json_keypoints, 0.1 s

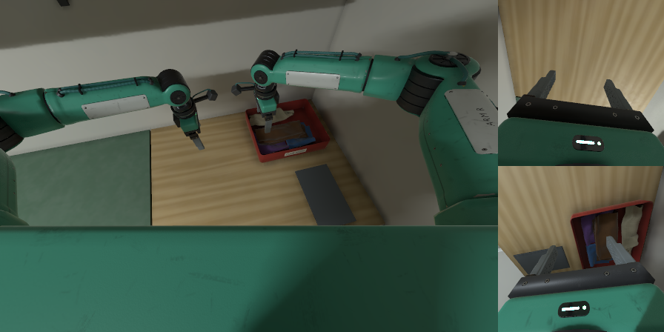R 638 -54 270, 4 -3 -100, 97 24 3, 93. L 566 179 265, 5 -9 -99, -97 -25 -3, 93. Base. Head 0 60. Camera 124 1 815, 50 0 -87, 0 -100 0
{"right": {"points": [632.9, -50.4, 389.9, 582.7, -67.6, 268.2, 692.7, -40.5, 271.8]}, "left": {"points": [559.7, 189.4, 384.7, 511.3, 164.9, 263.6, 620.9, 192.8, 267.0]}, "base": [0.0, 0.0, 0.000], "head": [-0.001, 1.046]}

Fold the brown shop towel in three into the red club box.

{"right": {"points": [608.5, -30.9, 391.9, 554.9, -47.9, 270.5, 669.7, -19.5, 273.4]}, "left": {"points": [535.6, 211.4, 386.8, 482.5, 187.0, 266.2, 598.0, 216.2, 268.3]}, "base": [0.1, -0.2, 0.000], "head": [0.001, 1.046]}
